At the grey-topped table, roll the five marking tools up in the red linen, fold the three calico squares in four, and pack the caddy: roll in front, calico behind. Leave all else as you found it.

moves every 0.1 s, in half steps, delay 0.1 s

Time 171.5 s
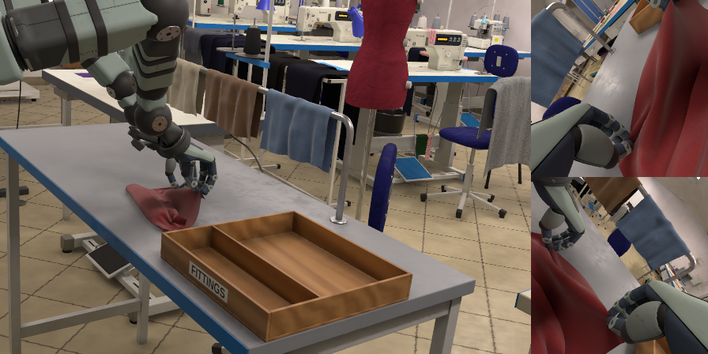C517 R478615588511599509577486563000t513537603i518547604m503546604r489543602e464521520 L466629633502600500401502489000t514465603i518454604m503452603r490455602e390532627

Re521538474
R500500498e525554466
Re523560466
R500500498e519562466
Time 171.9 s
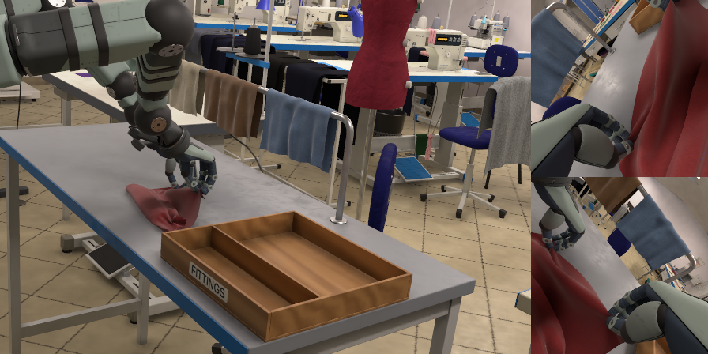C517 R478615588511599509577486563000t513537603i518547604m503546604r489543602e468531514 L466629633502600500401503489000t514465603i518454604m503452603r490455602e390532627

Re515560471
R500500498e509558473
Re506558476
R500500500e502560480
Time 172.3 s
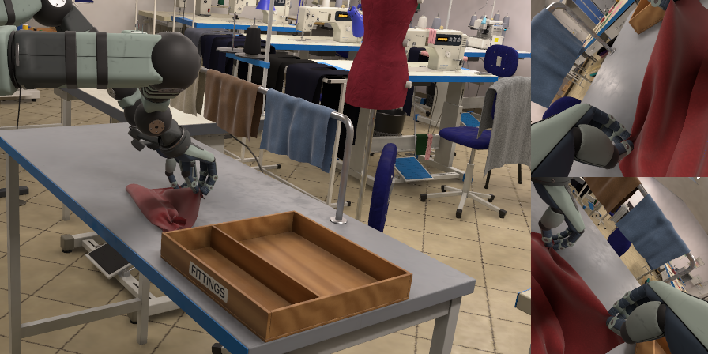C517 R478615588511599509577486563000t513537603i518547604m503546604r489543602e471543508 L466629633503600500401503489000t514465603i518454604m503452603r490455602e390532627

R500500500e500560482
Re496564483
R500502498e493560485
Re491560487
